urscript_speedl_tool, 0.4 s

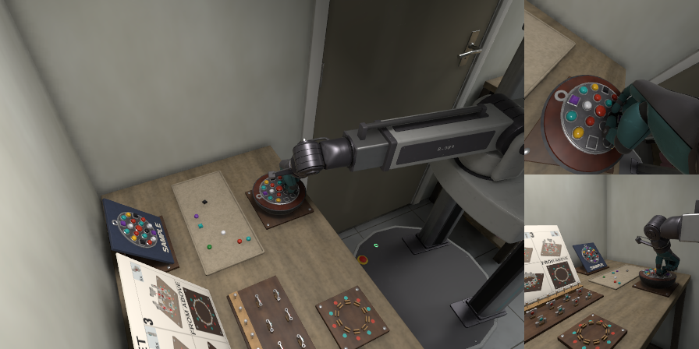R 74 772 740, 0 100 -5, -20 5 98, 0, tips 17 37 103, 19 59 102, 7 33 76, -8 29 69, -17 31 61. Base. Camera 828, 0 69 72, 100 0 0

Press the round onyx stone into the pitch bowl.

speedl(in_tool([0.002, 0.000, -0.034, 0.00, 0.00, 0.00]), a=5)
rq_move(255)
set_thumb([0.000, 0.000, 0.000])
set_index([0.000, 0.000, 0.000])
set_middle([0.000, 0.000, 0.000])
set_ring([0.000, 0.000, 0.000])
set_little([0.000, 0.000, 0.000])
set_base([0.000, 0.000, 0.000])
